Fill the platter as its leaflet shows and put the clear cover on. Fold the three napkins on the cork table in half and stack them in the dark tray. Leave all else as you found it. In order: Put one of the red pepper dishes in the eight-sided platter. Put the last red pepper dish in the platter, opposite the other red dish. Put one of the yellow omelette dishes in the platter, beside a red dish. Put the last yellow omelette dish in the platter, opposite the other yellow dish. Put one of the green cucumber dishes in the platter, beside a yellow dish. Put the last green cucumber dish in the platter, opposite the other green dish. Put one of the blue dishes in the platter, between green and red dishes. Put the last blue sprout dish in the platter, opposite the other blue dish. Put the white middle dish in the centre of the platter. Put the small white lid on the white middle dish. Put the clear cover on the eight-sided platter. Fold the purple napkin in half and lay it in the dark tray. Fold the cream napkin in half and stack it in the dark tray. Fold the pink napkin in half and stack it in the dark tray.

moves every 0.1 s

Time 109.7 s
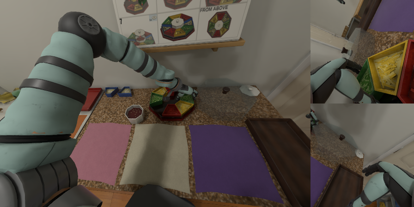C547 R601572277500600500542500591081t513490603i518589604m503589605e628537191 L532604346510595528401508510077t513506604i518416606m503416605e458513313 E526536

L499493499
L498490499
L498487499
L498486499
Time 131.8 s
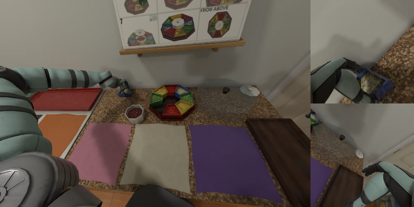C547 R601571277500600500542500591081t513490603i518589604m503589605e628537191 L440607376501600509492509401064t512499605i518423605m503422605e396529298 E526536

hold
L500497498
L500494497
L500490497
L500488496
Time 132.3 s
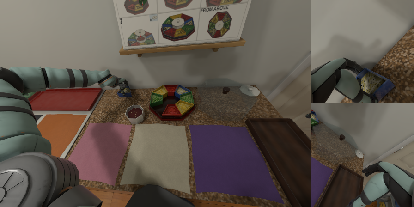C547 R601571277500600500542500591081t513490603i518589604m503589605e628537191 L440605376501600509492509401064t512499605i518423605m503422605e395529297 E526536

L501484494
L503482491500501500500t502486500
L510482485500504500500
L517482479500507500500
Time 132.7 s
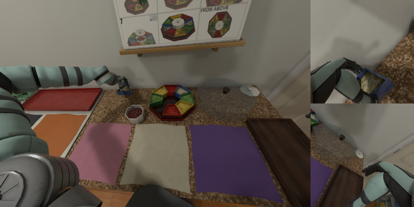C547 R601571277500600500542500591081t513490603i518589604m503589605e628537191 L443599372501600509489509401064t513499605i518423605m503422605e393527294 E526536

L521483475500509500500
L525485474500511500500
L528488474500512500500
L532491475499513500500
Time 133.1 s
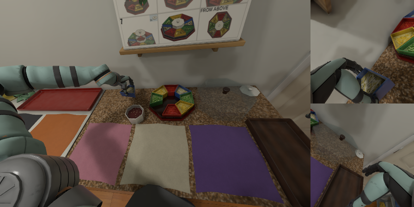C547 R601572277500600500542500591081t513490603i518589604m503589605e628537191 L453593361502600510474510404064t513499605i518423605m503422605e391526291 E526536

L535494476499514500500
L537496477500516500500
L537497478500516500500e512496512
L537498478499516499500e516495514
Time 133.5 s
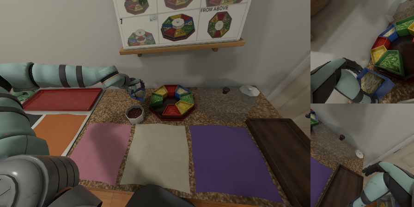C547 R601572277500600500542500591081t513490603i518589604m503589605e628538191 L471592350504600508450509414064t514499605i518423605m503422605e394525294 E526536

L538498478499516499500
L537498478500516500500t499487500i499510500
L535498479500515500500
L532500481500513499500
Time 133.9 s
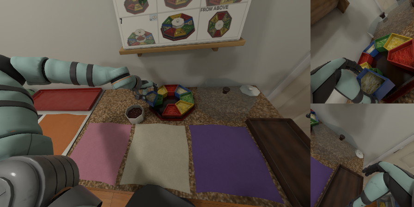C547 R601571277500600500542500591081t513490603i518589604m503589605e628537191 L487591341506600507431509428064t512500605i517424605m503423605e401523300 E526536

L527502484500510499500
L521504487499506500500
L514504490499503500500
L510504492500502499500
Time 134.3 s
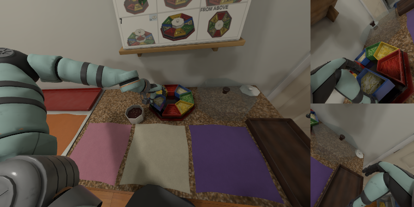C547 R601571277500600500542500591081t513490603i518589604m503589605e628537191 L496594336506600506426508434064t512500605i517424605m503423605e407524305 E526536

L506502495
L503500497500501500500
L501499498
hold
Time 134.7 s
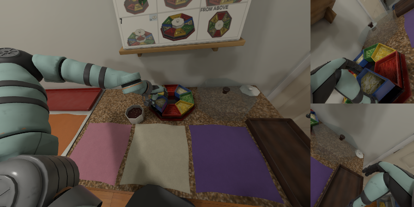C547 R601571277500600500542500591081t513490603i518589604m503589605e628537191 L497595335507600505425509435064t512500605i517424605m503423605e409524307 E526536

Lt501486501
hold
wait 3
L499500499
L498501499500500501500
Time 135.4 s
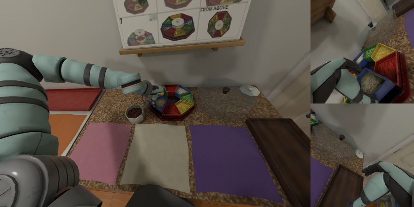C547 R601571277500600500542500591081t513490603i518589604m503589605e628537191 L497595335507600505425508435064t512500605i517424605m503423605e409524307 E526536

L498502499
L499504499
L500505499
L500505499
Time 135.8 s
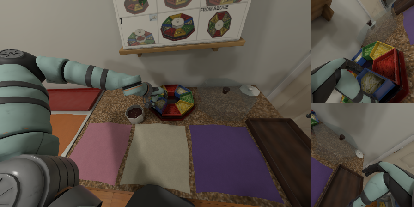C547 R601571277500600500542500591081t513490603i518589604m503589605e628537191 L497598335506600505425508435064t512500605i517424605m503423605e409525307 E526536

L499504499
L499504499
L499504498
L500504499
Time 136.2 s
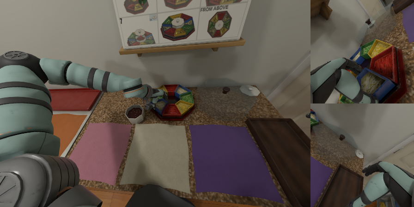C547 R601571277500600500542500591081t513490603i518589604m503589605e628537191 L497600335506600505425508435064t512500605i517424605m503423605e410527308 E526536

L500505499
L499505499
L499503499
L500501499
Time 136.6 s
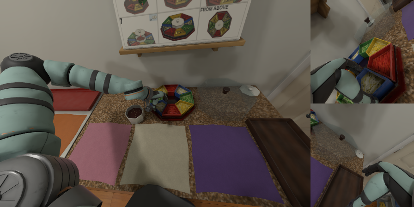C547 R601571277500600500542500591081t513490603i518589604m503589605e628537191 L497603335506600505425508435064t512500605i517424605m503423605e410528309 E526536

L500501499
hold
L499500499
hold
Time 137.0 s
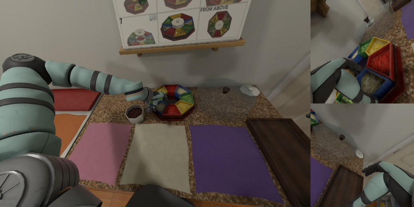C547 R601571277500600500542500591081t513490603i518589604m503589605e628537191 L497604335506600505425508435064t512500605i517424605m503423605e410529309 E526536

L500499499
L500499499
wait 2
Lt501489500i500507500m500503500
Lt500496500i500502500m500501500
Lt500501500i500499500m500499500
Lt500501500i500499500
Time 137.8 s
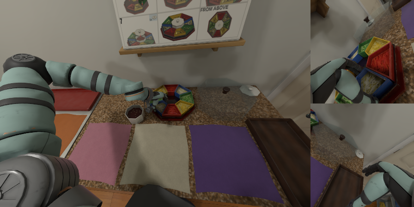C547 R601571277500600500542500591081t513490603i518589604m503589605e628537191 L497604335506600505425508435066t512501604i518423605m503422605e410529309 E526536

Lt500502500i500498500m500498500
Lt500502500i500498500m500497500
Lt500504500i500496500m500495500
Lt500503500i500494500
Lt500501500i500496500m500497500
hold
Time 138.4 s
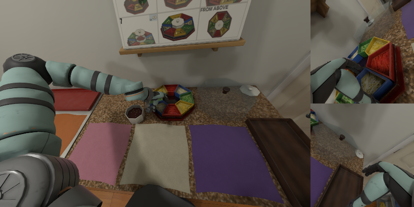C547 R601571277500600500542500591081t513490603i518589604m503589605e628537191 L497604335506600505425508435076t512506604i518416605m503417605e410529309 E526536

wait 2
L499497499
L499496499e503496500
L500493499
L500490499
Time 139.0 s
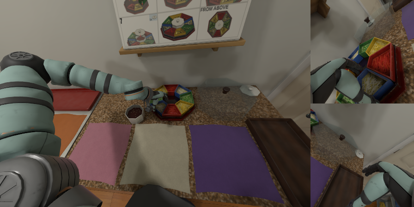C547 R601571277500600500542500591081t513490603i518589604m503589605e628537191 L497602335506600505425508435077t512505604i518416605m503416605e411527309 E526536

L500487499
L499486499
L495486498500498500500
L490486497500495500500
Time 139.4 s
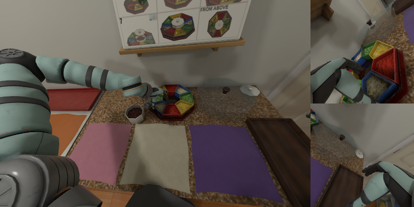C547 R601571277500600500542500591081t513490603i518589604m503589605e628537191 L496597335506600505425508434077t512505604i518416605m503416605e409525307 E526536

L483490495499490501500
L477494494499486501500
L474496493499484501500
L473496493498484502500
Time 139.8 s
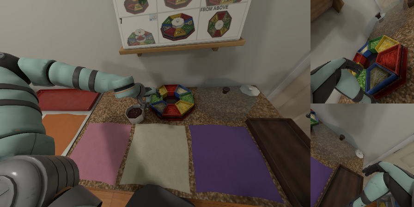C547 R601571277500600500542500591081t513490603i518589604m503589605e628537191 L487594333504600505440506421077t512505604i518416605m503416605e402524302 E526536

L473496493498484502500
L473497493498483501500
L473498493498483501500
L474500493498484501500
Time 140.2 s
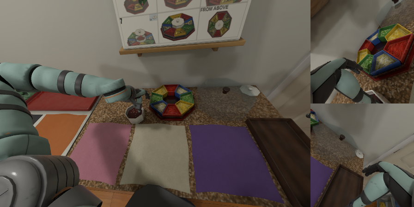C547 R601571277500600500542500591081t513490603i518589604m503589605e628537191 L475594330502600503461503408077t512505604i518416605m503416605e396524296 E526536

L476501493498484501500
L478503493498485501500
L482503494499488501500e498498496
L487502495499490501500e503490499
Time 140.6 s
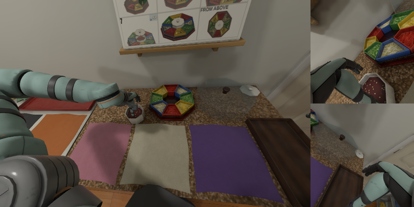C547 R601571277500600500542500591081t513490603i518589604m503589605e628537191 L466595327501600500482501402077t512505604i518416605m503416605e392524292 E526536

L491501497500493501500e505487500
L494500498500496501500e506490501
L497499498e504494501
hold
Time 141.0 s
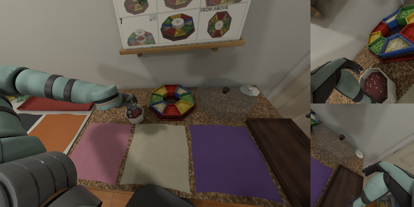C547 R601571277500600500542500591081t513490603i518589604m503589605e628537191 L463596327500600500490500401077t512505604i518416605m503416605e393520292 E526536

L499499499500500500500
hold
Lt500501500
Lt500504499i500496499m500498499
Lt501512496i500487495m500491497
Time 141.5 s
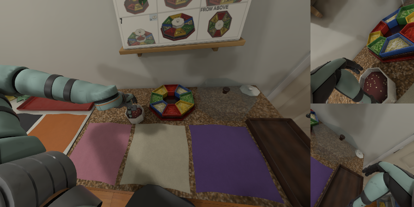C547 R601571277500600500542500591081t513490603i518589604m503589605e628537191 L463596327500600500490500401078t512506604i518415605m503416605e393520291 E526536

Lt500519491i500479489m500482492
Lt499521487i500479486m501480489
hold
Lt501507493m500489492
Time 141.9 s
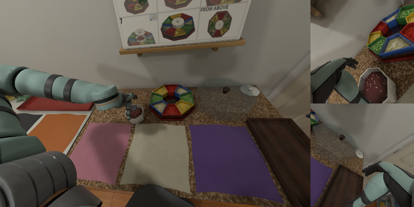C547 R601571277500600500542500591081t513490603i518589604m503589605e628537191 L463596327500600500490500401081t512528593i518392592m504395595e393520291 E526536

Lt501503496
hold
Lt500498502i500503503m500503503
L500499499t500492507i500508507m500509508
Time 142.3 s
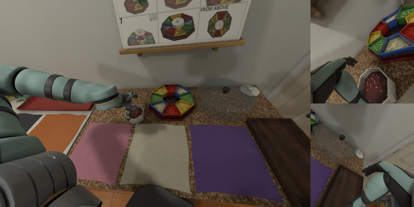C547 R601571277500600500542500591081t513490603i518589604m503589605e628537191 L463596327500600500490500401081t513530590i518391590m503390591e393520291 E526536

L500500499t500489509i500512509m500512509
L499502499t500490507i500507505m500508506
L499503499i500507504m500506504
L500505499t500500501i500502501m500501500
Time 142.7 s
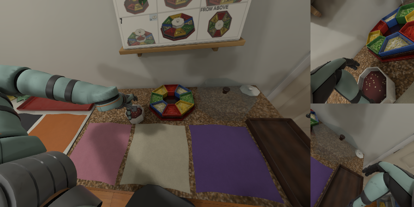C547 R601571277500600500542500591081t513490603i518589604m503589605e628537191 L463597327500600500490500401081t513519599i518401598m503401600e394520292 E526536

L500506499t500503497i500505502m500503500e504503506
L499506499t500503497i500502501m500501500e503505505
L499505499t500499500i500501501m500501501e502504504
L499504499t500497502i500498499m500499500e501503503
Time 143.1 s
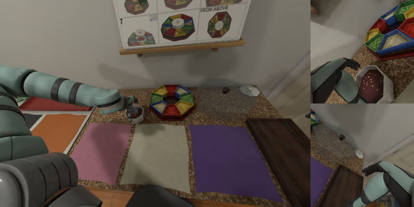C547 R601572277500600500542500591081t513490603i518589604m503589605e628538191 L463601327500600500490500401081t513521597i518404600m503403601e395522294 E526536

L500503499t500494503i500502501m500501500e503503504
L500501499t500498501i500500501m500500501e502502503
L499500499t500498501i500502501m500501501e502502502
Lt500501500i500499500m500500501e500502501
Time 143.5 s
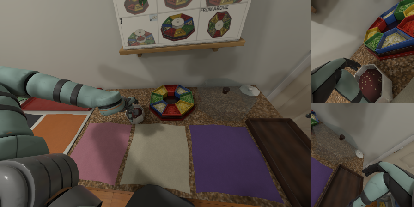C547 R601571277500600500542500591081t513490603i518589604m503589605e628537191 L463602327500600500490500401081t513517600i518404601m503403601e395523294 E526536

hold
hold
hold
L500499499
L500500499
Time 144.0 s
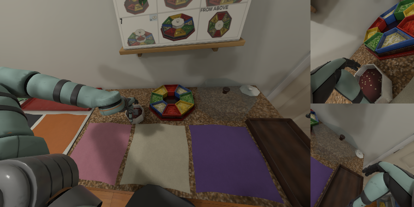C547 R601571277500600500542500591081t513490603i518589604m503589605e628537191 L463602327500600500490500401081t513518600i518403600m503403602e394523294 E526536

L500501499
L499501500
L499501500
hold
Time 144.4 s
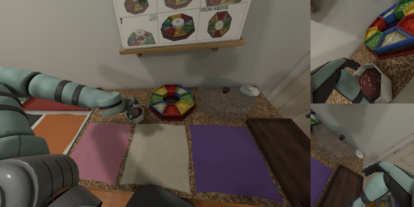C547 R601571277500600500542500591081t513490603i518589604m503589605e628537191 L463603327500600500490500401081t513518600i518403600m503403602e395523295 E526536

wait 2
Lt500495503i500508504m500506503
hold
Lt500493503i500508504m500506503
Lt500492503i500502501m500506502
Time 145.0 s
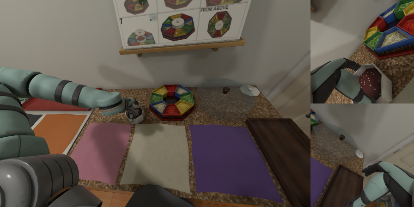C547 R601571277500600500542500591081t513490603i518589604m503589605e628537191 L463603327500600500490500401081t513514602i518408603m503408604e395523295 E526536

Lt500498501i500501500m500505501
Lt500498501i500504501m500501500
Lt500492502i500508503m500502500
Lt500484504i500511504m500504501
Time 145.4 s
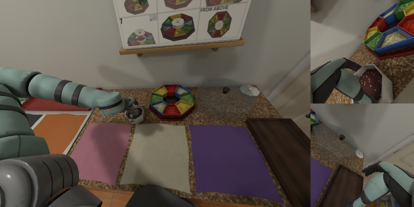C547 R601571277500600500542500591081t513490603i518589604m503589605e628537191 L463603327500600500490500401081t512514602i518410604m503411605e395523295 E526536

Lt501479505i500512504m500505501
hold
hold
Lm500505500
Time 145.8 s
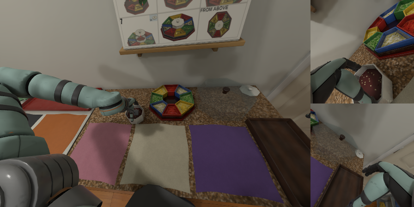C547 R601571277500600500542500591081t513490603i518589604m503589605e628537191 L463603327500600500490500401081t513512603i518410604m503411605e395523295 E526536

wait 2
L499498499
L499496499
L500491499
L500485499
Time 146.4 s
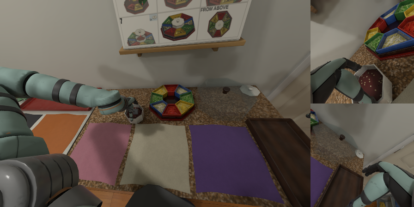C547 R601571277500600500542500591081t513490603i518589604m503589605e628537191 L463601327500600500490500401081t513512603i518410604m503411605e394523294 E526536

L500481499e499491494
L500479499e500488494
L502478500e499492495
L506479501e502496500
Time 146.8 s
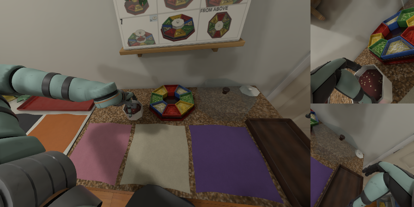C547 R601571277500600500542500591081t513490603i518589604m503589605e628538191 L464593327500600500490500401081t513512603i518410604m503411605e393520291 E526536

L516485506e514495513
L525490511500499500500e527490523
L531495513
L534497513
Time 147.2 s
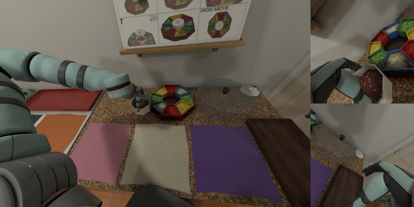C547 R601572277500600500542500591081t513490603i518589604m503589605e628538191 L475589332500600499491499400081t513512603i518410604m503411605e402516299 E526536

L535497513
L534497514
L533497514
L533497514
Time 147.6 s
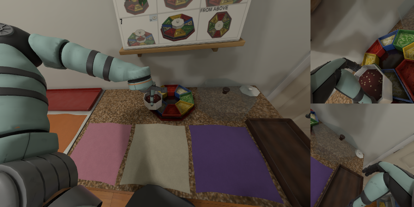C547 R601572277500600500542500591081t513490603i518589604m503589605e628537191 L491589339500600499491499400081t513512603i518410604m503411605e419514308 E526536

L531498513
L529498512501499499500e533500510
L526498510e531498507
L523499509e527498505
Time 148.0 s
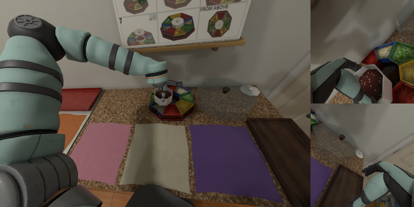C547 R601571277500600500542500591081t513490603i518589604m503589605e628537191 L503589344500600500492500400081t513512603i518410604m503411605e432512312 E526536

L520499507
L517500506
L514499505
L511499504
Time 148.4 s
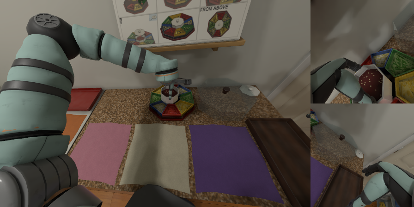C547 R601571277500600500542500591081t513490603i518589604m503589605e628537191 L511590347500600500492500400081t513512603i518410604m503411605e441513313 E526536

L507499502
L504498501
hold
hold
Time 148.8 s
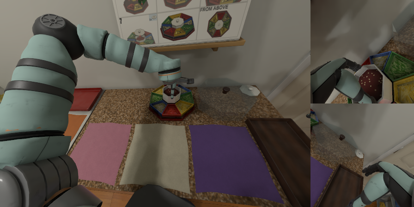C547 R601571277500600500542500591081t513490603i518589604m503589605e628537191 L513590348500600500492500400081t513512603i518410604m503411605e443513314 E526536

Li498511503
hold
hold
hold
